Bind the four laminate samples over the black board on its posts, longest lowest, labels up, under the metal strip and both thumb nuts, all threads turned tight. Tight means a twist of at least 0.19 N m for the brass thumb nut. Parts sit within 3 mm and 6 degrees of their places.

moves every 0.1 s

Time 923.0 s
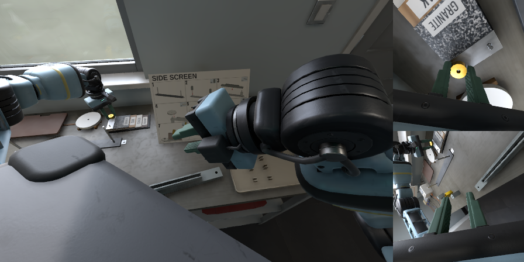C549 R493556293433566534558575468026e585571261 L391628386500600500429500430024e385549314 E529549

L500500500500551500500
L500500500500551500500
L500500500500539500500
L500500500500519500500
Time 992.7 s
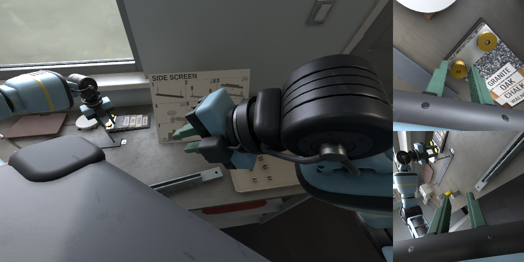C549 R493556293433566534558575468026e585571261 L394628372500600500571500571034e373549302 E529549

L500500500500446500500
L501500500500446500500
L500500500500446499500e500496502
L500500500500446499500
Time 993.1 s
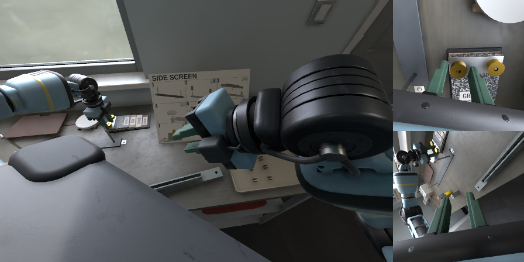C549 R493556293433566534558575468026e585571261 L394629372500600500497500600034e374548302 E529549

L500499500500446500500
L500501499500446500500
L500500500500450499500
L499500500500469499500
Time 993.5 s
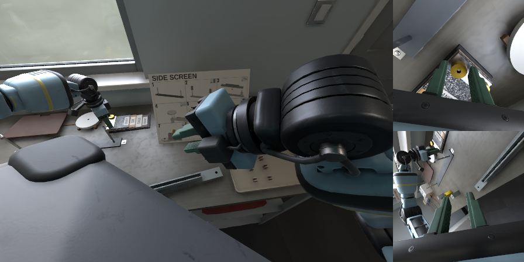C549 R493556293433566534558575468026e585571261 L394628372500600501427500568034e373548302 E529549

L500500500500489500500
hold
L500500500500500500479
hold
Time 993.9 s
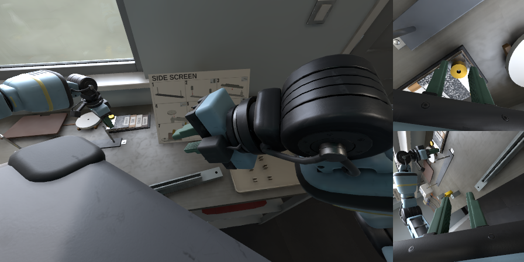C549 R493556293433566534558575468026e585571261 L394628372500600501421500561030e373548302 E529549

hold
L500500500
L500500500500504500500
L500500500500523500500
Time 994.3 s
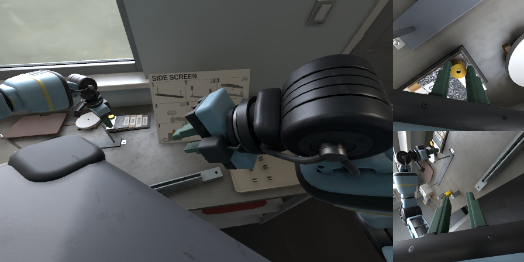C549 R493556293433566534558575468026e585571261 L394628372500600501422500562024e373548302 E529549

L500500500500543501500
L500500500500552501500
L500500500500554501500
L500500500500554501500
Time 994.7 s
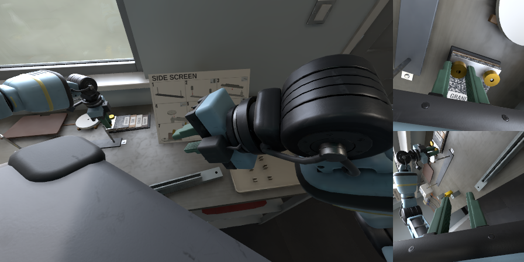C549 R493556293433566534558575468026e585571261 L394628372500600500482500598024e373548302 E529549

L500500500500554501500
L500500500500554500500
L500500500500554500500
L500500500500554500500
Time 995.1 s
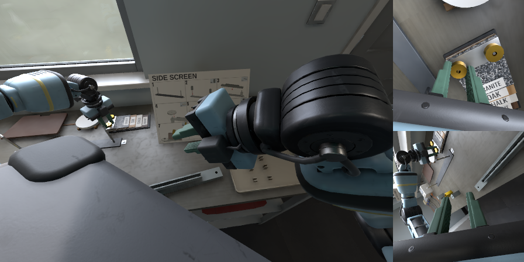C549 R493556293433566534558575468026e585571261 L394628372500600500559500580024e373549302 E529549

L500500500500554500500
L500500500501554501500
L500500500501554501500
L500500500500554500500
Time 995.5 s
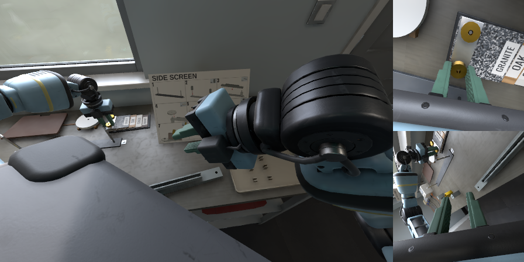C549 R493556293433566534558575468026e585571261 L394628372499600501599500512024e373549302 E529549

L500500500499554500500
L500500500500555501500
L500500500500555501500e500497501
L500500500500553500500
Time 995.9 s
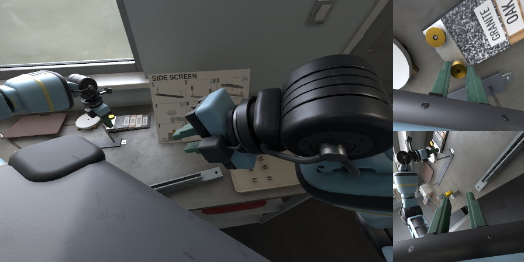C549 R493556293433566534558575468026e585571261 L394629372499600500577501436024e373548302 E529549

L501500501500554500500
L501500501500554500500
L501500500500554500500
L501500500500554500500
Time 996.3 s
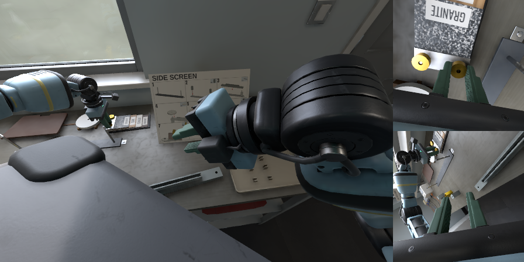C549 R493556293433566534558575468026e585571261 L394629372500600500506500400023e373548302 E529549

L501500500500554501500
L501500500500554501500
L501500500500554500500
L501500500500554500500
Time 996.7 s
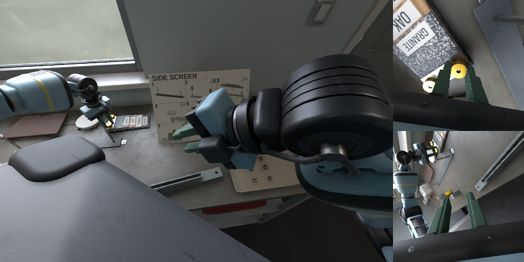C549 R493556293433566534558575468026e585571261 L394629372500600500432500427023e373549302 E529549

L501500500500555500500
L501500500500554500500
L500500500500550501500
L500500500500532501500
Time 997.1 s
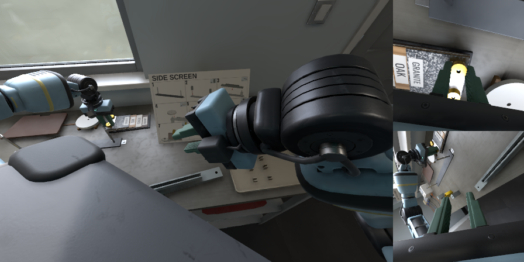C549 R493556293433566534558575468026e585571261 L394629372500600500400500497023e373549302 E529549

hold
hold
L500500499500500500500
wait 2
L500500500500500500511
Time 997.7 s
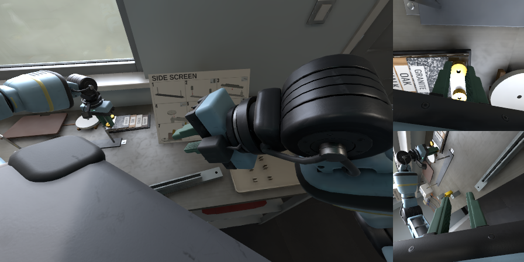C549 R493556293433566534558575468026e585571261 L394629372500600500400500507023e373549302 E529549

hold
hold
hold
L500500500500496500500
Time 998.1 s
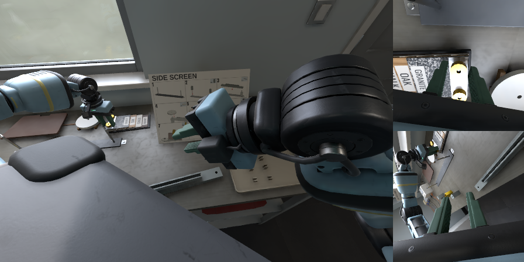C549 R493556293433566534558575468026e585571261 L394629372500600500400500507034e373549302 E529549

L500500500500477500500
L500500500500457500500
L500500500500448500500
L500500500500446500500
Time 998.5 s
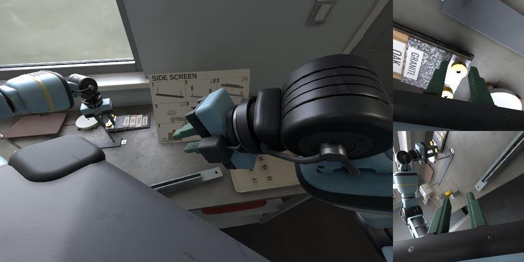C549 R493556293433566534558575468026e585571261 L394629372500600500411500455034e373549302 E529549

L500500500500446499500
L500500500500446499500
L500500500500446500500
L500500500500447500500
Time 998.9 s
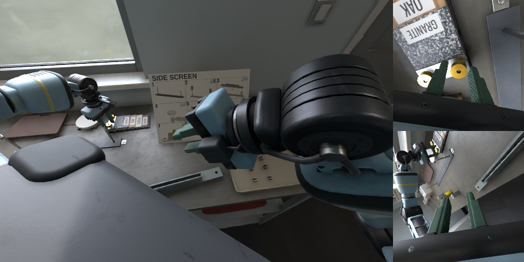C549 R493556293433566534558575468026e585571261 L394629372500600500471500404034e373549302 E529549

L500500500500446499500
L500500500500446499500
L500500500500446500500
L500500500500446500500
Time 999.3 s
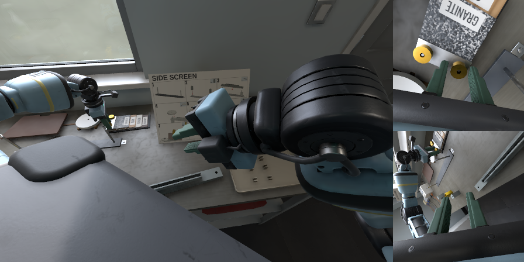C549 R493556293433566534558575468026e585571261 L394629372500600500550500413034e373549302 E529549

L500500500500446500500
L500500500500446500500
L500500500500446500500
L500500500500446499500
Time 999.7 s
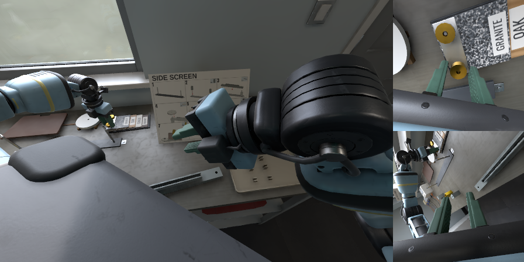C549 R493556293433566534558575468026e585571261 L394629372500600500597500476034e373550302 E529549

L500500500500446499500
L500500500500446500500
L500500500500446500500e500496501
L500500500500447500500
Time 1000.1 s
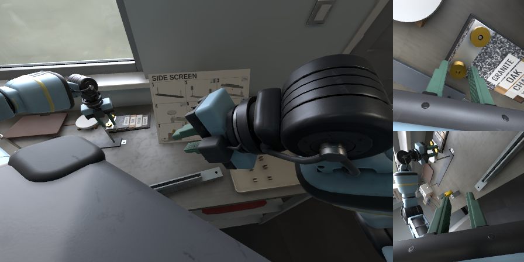C549 R493556293433566534558575468026e585571261 L394629372500600500584500555034e373549302 E529549

L500499500500446500500
L500501499500446500500
L500500500500446499500
L500499500500446499500
